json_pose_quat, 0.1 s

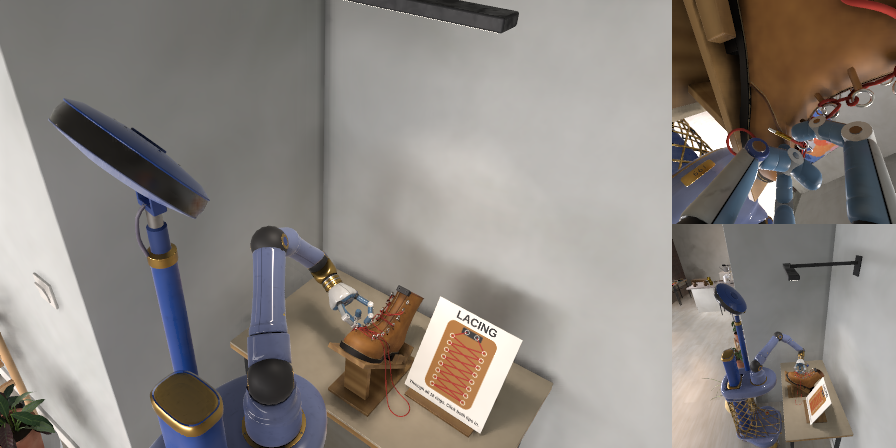R 454 11 992, -22 -89 -40, 0 -42 91, 26, tips 0 27 98, 16 9 132, -15 9 133. Base. Camera -517 -618 2174, 65 50 -57, 62 -79 2
{"arm": {"position": [0.454, 0.011, 0.992], "rotation": [0.537, 0.836, -0.059, -0.095], "gripper": 0.026, "thumb": [0.000, 0.027, 0.098], "index": [0.016, 0.009, 0.132], "middle": [-0.015, 0.009, 0.133]}, "base": [0.000, 0.000, 0.000]}

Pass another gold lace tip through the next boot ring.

{"arm": {"position": [0.453, 0.010, 0.991], "thumb": [0.000, 0.027, 0.099], "middle": [-0.016, 0.009, 0.133]}}
